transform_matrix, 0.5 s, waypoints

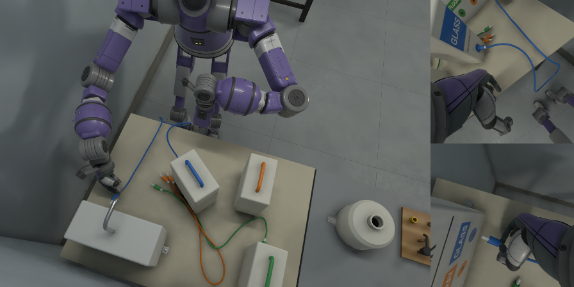R 668 -167 821, 45 68 -59, -13 -60 -79, 0, tips 17 37 107, 20 54 109, 6 46 62, -10 44 55. L 323 82 884, -54 14 -83, -82 14 56, 43, tips 15 -7 119, 15 -87 120, 6 -44 74, -10 -40 66. Base. Camera 864 159 1840, -41 -2 -91, -16 99 5
right matrix: 0.886 -0.128 0.445 0.668 -0.426 -0.601 0.676 -0.167 0.181 -0.789 -0.587 0.821; gripper: 0.000; thumb: 0.017 0.037 0.107; index: 0.020 0.054 0.109; middle: 0.006 0.046 0.062; ring: -0.010 0.044 0.055
left matrix: -0.194 -0.816 -0.545 0.323 -0.980 0.136 0.144 0.082 -0.044 0.562 -0.826 0.884; gripper: 0.043; thumb: 0.015 -0.007 0.119; index: 0.015 -0.087 0.120; middle: 0.006 -0.044 0.074; ring: -0.010 -0.040 0.066
base: 0.000 0.000 0.000

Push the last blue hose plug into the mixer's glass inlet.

right matrix: 0.886 -0.127 0.447 0.667 -0.427 -0.602 0.675 -0.167 0.183 -0.788 -0.588 0.821; thumb: 0.019 0.048 0.101; index: 0.021 0.043 0.102
left matrix: -0.199 -0.818 -0.539 0.324 -0.979 0.138 0.151 0.083 -0.049 0.558 -0.828 0.885; thumb: 0.014 -0.007 0.118; index: 0.015 -0.087 0.119
